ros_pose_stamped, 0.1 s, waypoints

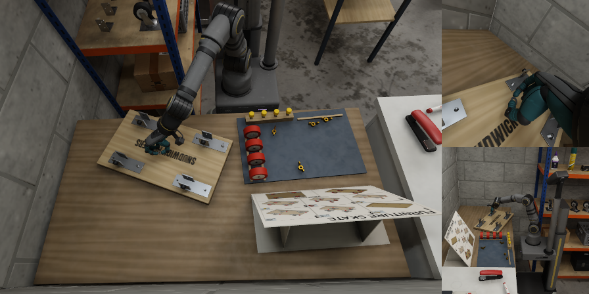R 473 -284 98, 24 2 -97, 8 -100 0, 4, tips 14 26 91, 15 49 92, 6 37 57. Base. Camera 842 -33 890, -44 -4 -90, 1 100 -5
pose: {position: {x: 0.4726, y: -0.2844, z: 0.0981}, orientation: {x: -0.992, y: -0.040, z: -0.120, w: 0.003}}
gripper: {position: 0.0041}
thumb: {thumb_x: 0.0144, thumb_y: 0.0264, thumb_z: 0.0908}
index: {index_x: 0.0151, index_y: 0.0495, index_z: 0.0919}
middle: {middle_x: 0.0058, middle_y: 0.0368, middle_z: 0.0566}
base: {forward: 0.0000, left: 0.0000, turn_left: 0.000}

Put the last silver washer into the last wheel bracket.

pose: {position: {x: 0.4916, y: -0.3746, z: 0.0781}, orientation: {x: -0.989, y: 0.038, z: -0.139, w: -0.007}}
gripper: {position: 0.0000}
thumb: {thumb_x: 0.0146, thumb_y: 0.0299, thumb_z: 0.0895}
index: {index_x: 0.0153, index_y: 0.0463, index_z: 0.0904}
middle: {middle_x: 0.0057, middle_y: 0.0368, middle_z: 0.0565}
base: {forward: 0.0001, left: -0.0006, turn_left: 0.000}
